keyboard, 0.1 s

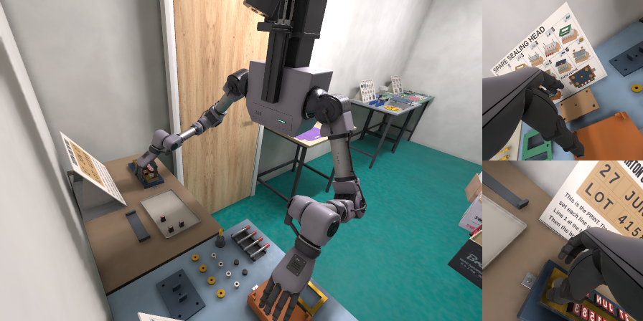R -440 734 1006, 0 100 0, -77 0 -64, 57, tips 15 7 125, 23 79 125, 5 79 126, -11 40 66, -27 38 60. L 148 597 345, 0 100 0, 69 0 73, 96, tips 15 12 123, 26 -105 124, 5 -106 125, -16 -106 122, -40 -102 103. Base. Camera 795, 4 51 86, 100 -8 0

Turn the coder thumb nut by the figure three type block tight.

R> a4 s3 x14 thumb 0 2 0
